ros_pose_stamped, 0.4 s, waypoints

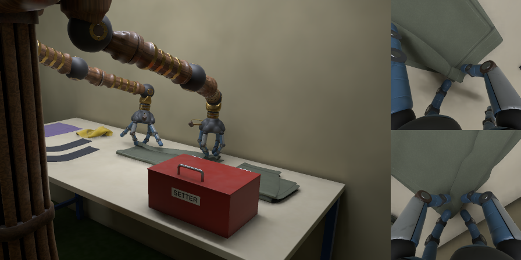R 852 -312 38, -5 1 -100, 99 -16 -5, 40, tips 0 -30 178, 30 0 179, 0 30 179, -30 0 179. L 808 91 37, -21 3 -98, -97 15 21, 40, tips 0 30 179, 146 0 158, 0 -30 179, -143 0 160. Base. Camera -753 -1005 626, 87 42 -26, 44 -90 3
right_pose: {position: {x: 0.8520, y: -0.3122, z: 0.0381}, orientation: {x: -0.760, y: -0.649, z: 0.018, w: 0.019}}
right_gripper: {position: 0.0403}
right_thumb: {thumb_x: 0.0000, thumb_y: -0.0300, thumb_z: 0.1784}
right_index: {index_x: 0.0298, index_y: 0.0000, index_z: 0.1787}
right_middle: {middle_x: 0.0000, middle_y: 0.0299, middle_z: 0.1785}
right_ring: {ring_x: -0.0301, ring_y: -0.0001, ring_z: 0.1786}
left_pose: {position: {x: 0.8077, y: 0.0913, z: 0.0370}, orientation: {x: 0.649, y: -0.754, z: -0.078, w: 0.070}}
left_gripper: {position: 0.0402}
left_thumb: {thumb_x: 0.0000, thumb_y: 0.0299, thumb_z: 0.1787}
left_index: {index_x: 0.1455, index_y: 0.0000, index_z: 0.1581}
left_middle: {middle_x: 0.0001, middle_y: -0.0299, middle_z: 0.1786}
left_ring: {ring_x: -0.1434, ring_y: 0.0000, ring_z: 0.1599}
base: {forward: 0.0000, left: 0.0000, turn_left: 0.000}

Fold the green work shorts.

right_pose: {position: {x: 0.8508, y: -0.3121, z: 0.0392}, orientation: {x: -0.760, y: -0.649, z: 0.018, w: 0.019}}
right_thumb: {thumb_x: 0.0000, thumb_y: -0.0301, thumb_z: 0.1784}
right_index: {index_x: 0.0297, index_y: 0.0000, index_z: 0.1787}
right_middle: {middle_x: -0.0002, middle_y: 0.0298, middle_z: 0.1786}
right_ring: {ring_x: -0.0304, ring_y: -0.0003, ring_z: 0.1783}
left_pose: {position: {x: 0.8077, y: 0.0912, z: 0.0370}, orientation: {x: 0.649, y: -0.754, z: -0.078, w: 0.070}}
left_gripper: {position: 0.0406}
left_thumb: {thumb_x: 0.0000, thumb_y: 0.0294, thumb_z: 0.1788}
left_index: {index_x: 0.1459, index_y: 0.0000, index_z: 0.1578}
left_middle: {middle_x: 0.0001, middle_y: -0.0302, middle_z: 0.1786}
left_ring: {ring_x: -0.1471, ring_y: 0.0000, ring_z: 0.1563}
base: {forward: -0.0002, left: 0.0000, turn_left: 0.000}
